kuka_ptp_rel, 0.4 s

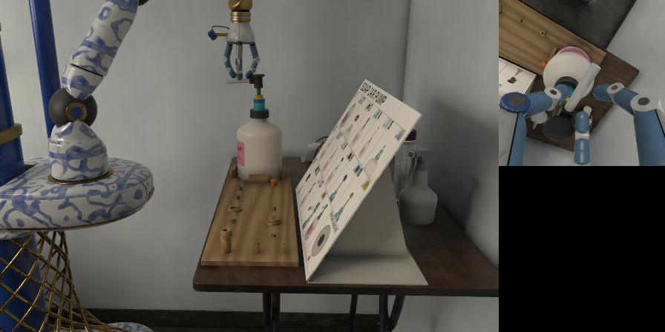R joints -30 25 11 69 -4 86 -48, 454 304 330, -2 1 -100, 3 100 1, 33, tips 0 -25 146, 21 12 146, -21 13 146. Torso joints 469. Base. Camera 545 -1135 476, -5 96 -29, 100 4 -1

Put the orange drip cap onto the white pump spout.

PTP_REL {A1 2.42, A2 1.91, A3 0.17, A4 -11.49, A5 -0.12, A6 9.19, A7 -5.64}
GRIP(33.6)
